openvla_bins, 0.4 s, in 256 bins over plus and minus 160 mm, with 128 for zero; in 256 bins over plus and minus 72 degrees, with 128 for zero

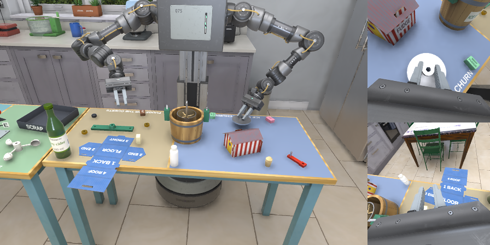R -269 -84 1042, 25 90 -37, -95 15 -27, 21. L 314 -32 1293, -59 81 1, -57 -43 70, 29. Base. Camera 702, 1 -85 -52

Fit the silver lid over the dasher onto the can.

128 128 128 128 128 128 49 117 98 71 128 142 136 2 128 128 128
